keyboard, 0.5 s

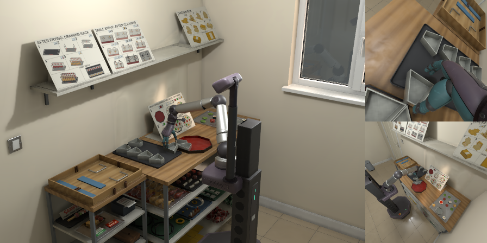R -85 1327 2900, 18 96 21, -63 27 -73, 88, tips 15 -5 124, 24 98 125, 6 99 125, -10 40 66, -22 39 59. Base. Camera 1406, 0 37 93, 100 0 0

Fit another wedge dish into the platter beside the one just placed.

> d3 f23 w9 j1
